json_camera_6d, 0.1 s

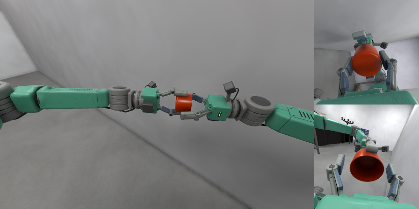R 81 -1 385, -99 -9 13, 16 -58 80, 100. L 85 -4 384, 99 9 -12, 0 -81 -59, 64. Base. Camera 1047, 0 -81 -59
{"right": {"position": [0.081, -0.001, 0.385], "rotation": [-0.003, -0.809, -0.587, 0.156, -0.580, 0.799], "gripper": 0.100}, "left": {"position": [0.085, -0.004, 0.384], "rotation": [0.151, -0.579, 0.801, -0.003, -0.811, -0.585], "gripper": 0.064}, "base": [0.000, 0.000, 0.000]}

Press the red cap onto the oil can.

{"right": {"position": [0.081, -0.001, 0.385], "rotation": [-0.003, -0.810, -0.587, 0.156, -0.580, 0.800], "gripper": 0.100}, "left": {"position": [0.084, -0.004, 0.384], "rotation": [0.151, -0.578, 0.802, -0.004, -0.812, -0.584], "gripper": 0.060}, "base": [0.000, 0.000, 0.000]}
